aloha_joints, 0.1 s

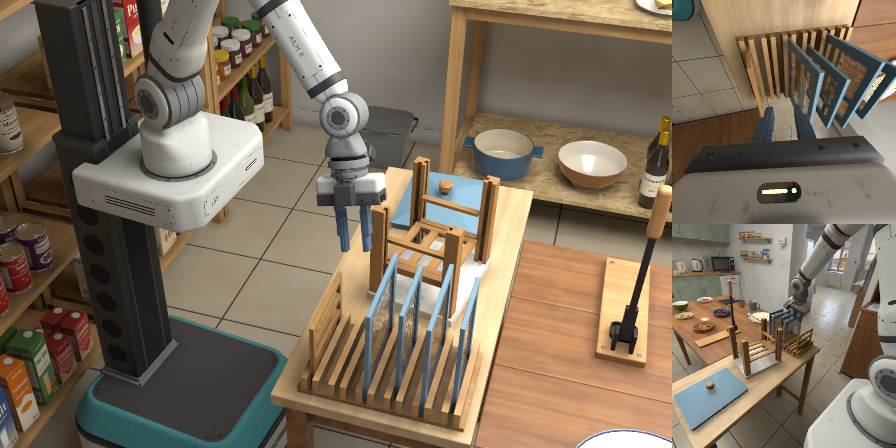R joints 16 21 115 -30 27 -87, 558 -198 238, 24 -31 -92, 97 15 21, 28. Torso joints 538. Camera 1003 -1265 1122, -33 74 -59, 91 41 0
[0.281, 0.373, 2.013, -0.529, 0.477, -1.524, 0.26, 0.538]

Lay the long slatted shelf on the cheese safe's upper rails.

[0.327, 0.416, 1.959, -0.628, 0.634, -1.523, 0.26, 0.538]
